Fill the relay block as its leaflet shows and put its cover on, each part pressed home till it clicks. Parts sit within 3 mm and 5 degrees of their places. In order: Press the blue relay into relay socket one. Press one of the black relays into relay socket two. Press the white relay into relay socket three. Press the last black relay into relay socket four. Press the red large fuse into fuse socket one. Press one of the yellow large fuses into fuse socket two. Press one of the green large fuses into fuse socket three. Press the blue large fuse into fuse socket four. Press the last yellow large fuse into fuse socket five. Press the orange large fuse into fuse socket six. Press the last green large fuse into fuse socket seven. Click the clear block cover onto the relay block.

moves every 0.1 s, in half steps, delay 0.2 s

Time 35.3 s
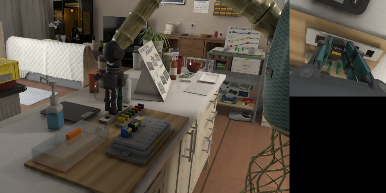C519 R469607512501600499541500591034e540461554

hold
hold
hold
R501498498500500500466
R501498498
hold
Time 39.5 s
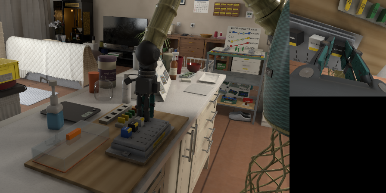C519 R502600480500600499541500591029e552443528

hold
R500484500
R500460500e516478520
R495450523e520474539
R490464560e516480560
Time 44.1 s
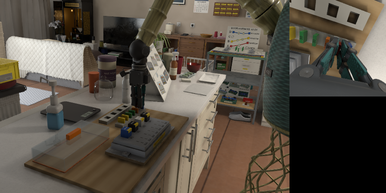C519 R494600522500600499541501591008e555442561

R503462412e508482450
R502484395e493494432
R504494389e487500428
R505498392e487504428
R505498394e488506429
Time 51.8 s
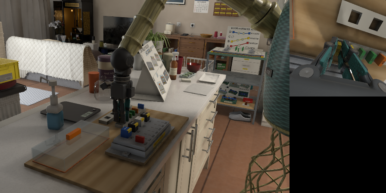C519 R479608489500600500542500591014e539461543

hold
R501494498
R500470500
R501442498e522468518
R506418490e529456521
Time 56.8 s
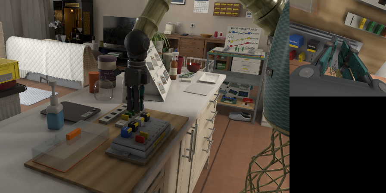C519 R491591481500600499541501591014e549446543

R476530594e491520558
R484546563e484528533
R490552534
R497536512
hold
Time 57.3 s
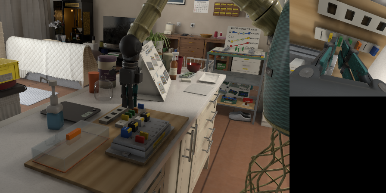C519 R486601502500600499541501591014e546452556

R501498498
hold
R500502500
R501510498
R501518498
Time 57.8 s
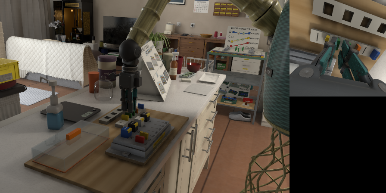C519 R485602503500600499542501591014e545453555

R501526498
R498528499
R498520499
hold
hold
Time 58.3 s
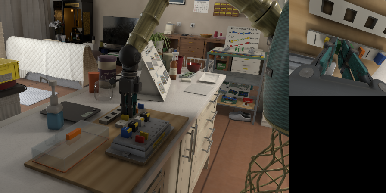C519 R485608502500600499541501591014e543456553

hold
R500500500500500500486
hold
hold
hold
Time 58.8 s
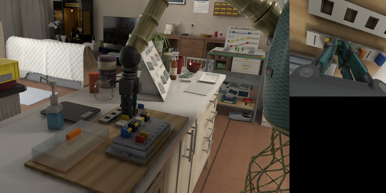C519 R485608502500600499541501591008e543456553

R500494500
R500474500
R501448498e523472517
R504424493e532460520
R509414482e536454511
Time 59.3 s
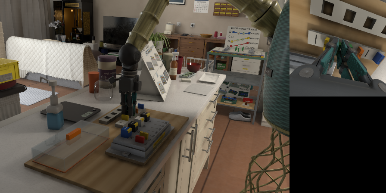C519 R485603502500600499542501591008e545453554

R516430456e527460487
R524454428e517470461
R529478412e507480443
R533492407e501490434
R535498406e499494433
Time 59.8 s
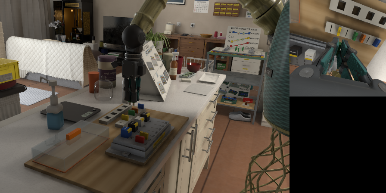C519 R490587489500600499542501591008e552443548

R535498406e501496434
R534500408e502498433
R533502407e502500433
R533508410e501504432
R532516416e499510433
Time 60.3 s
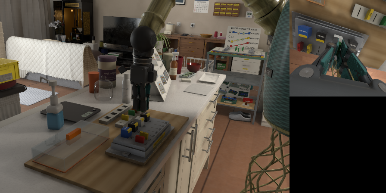C519 R500587463500600500542500591008e552442529

R521532440e493520448
R511540467
R505528489
hold
hold
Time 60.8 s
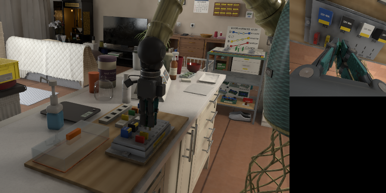C519 R505594450501600499542500591008e551446516

hold
R500510500
R500520500
R501520498
R501516498
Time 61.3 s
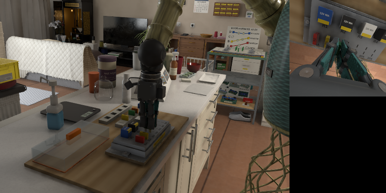C519 R505596450500600499541501591008e550447516

R500516500
R500522500
R500526500
R501524498
R500512500
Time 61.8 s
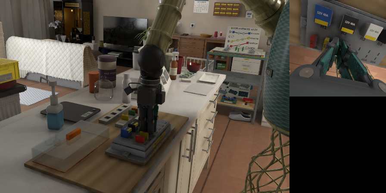C519 R505600450500600499541501591008e549449513

R500500500
hold
R503498499
hold
hold
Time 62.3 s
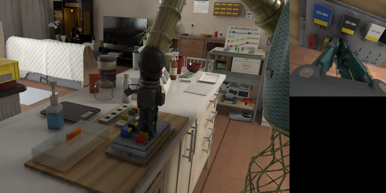C519 R505601450500600499542501591008e549450513

R501498498500500500510
R501498498500500500506
hold
hold
R499486502e499496516
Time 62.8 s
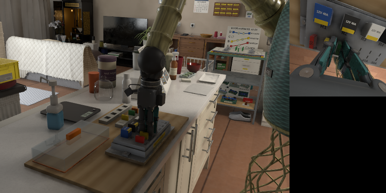C519 R505600449500600499541501591014e549449513

R501458503e507482526
R498448525e515468540
R495458563e515468559
R492478592
R490492605
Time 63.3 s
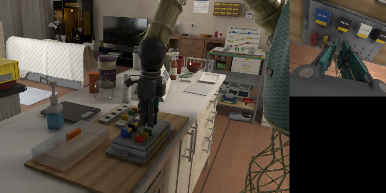C519 R505592456500600499542501591014e552444522

R492500606
R493502604e505494579
R491500603e505496581
R490502605e509496576
R490500605e512496574
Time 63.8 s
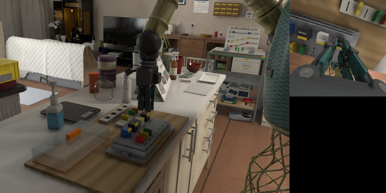C519 R502591484500600499541501591014e554441543

R491500603e514498575
R491502603e515500573
R491504603e516504572
R491512601e512508567
R491526596e505516560
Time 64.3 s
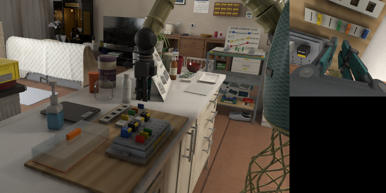C519 R499592513500600499542501591014e558441564

R494540577e492524542
R497550546e481528514
R498542518
R501520503
R500502500
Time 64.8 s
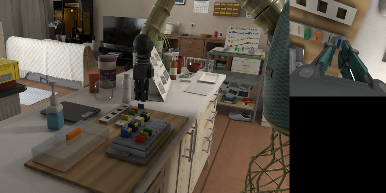C519 R498602530500600499541501591014e555447574

hold
hold
R501508498
R501518498
R500526500
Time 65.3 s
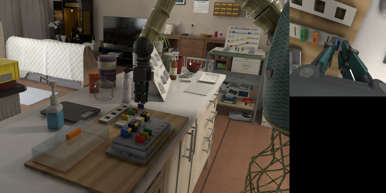C519 R498603530500600499542501591014e555447573

R500528500
R500520500
hold
hold
hold
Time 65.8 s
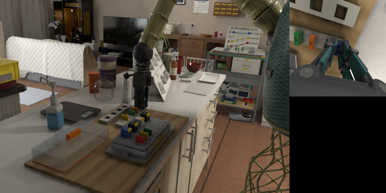C519 R498608530500600499541501591014e552450571

R501500498500500500486
hold
hold
hold
R500494500
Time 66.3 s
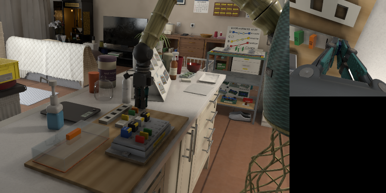C519 R498608530500600499541501591008e552450571

R500472500
R501444498e530472519
R503418488e541460521
R504412472e541456510
R506430442501500498500e526464478
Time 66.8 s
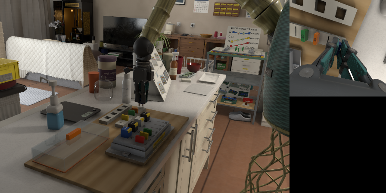C519 R498597529499600499541501591008e558444574

R511462412e503478450
R513484397e490486430
R512494394e485492427
R514498395e485498427
R515498394e485498427
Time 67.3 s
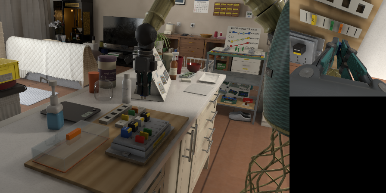C519 R501587507500600500541500591008e559437560

R514500395e487500428
R515498394e489502427
R514498395
R514498395
R514506395
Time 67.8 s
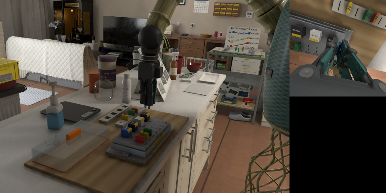C519 R505587478501600500542500591008e556438539

R514516403e488520433
R510532428e481528448
R506542461e481528459
R502530485e487518480
Re496506495
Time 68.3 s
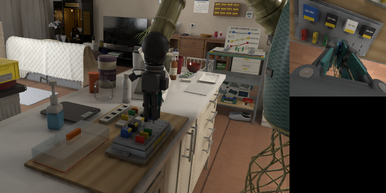C519 R508593457501600500542500591008e553443521

hold
hold
R500510500
R500520500
R500522500
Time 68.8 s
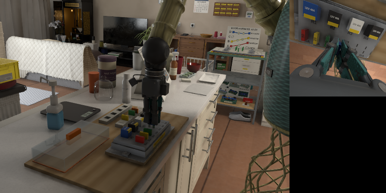C519 R508595456501600499541500591008e552444520

R500516500
R500516500
R500522500
R500526500
R500524500
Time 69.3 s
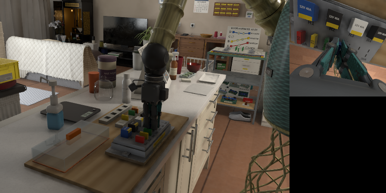C519 R508599456500600499541500591008e550446518

R500512500
R500502500
R500500500
hold
hold
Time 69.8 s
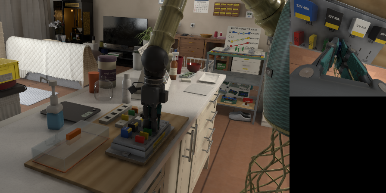C519 R508601456501600499541500591008e550447517

R500500500498500499510
R500500500498500499506
R501500498500500500500
hold
R500484500
R499458502
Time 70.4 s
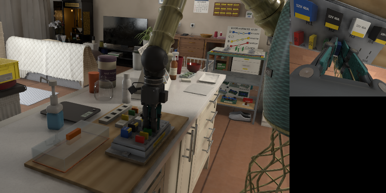C519 R508601456501600499541501591014e550447517

R488446523
R468458555e503486566
R451480578e490502579
R442496589e486512574
R440502587e487516570
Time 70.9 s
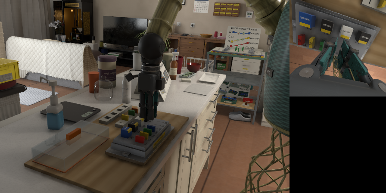C519 R502591466500600499541501591014e552443530

R443502587e488518568
R446508586502500501500e487520562
R445524583e482530555
R456540567e478536536
R473552540e477536514
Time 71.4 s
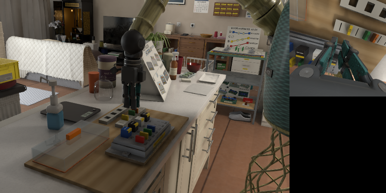C519 R486593490501600499541501591014e547449548

R489542517e482524498
R497520505e492510495
R500502500e499498494
Re500498496
R501500498
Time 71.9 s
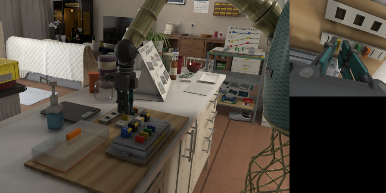C519 R482602496500600499541500591014e544455550

R499506497
R501514498
R500526500
R500534500
R500528500
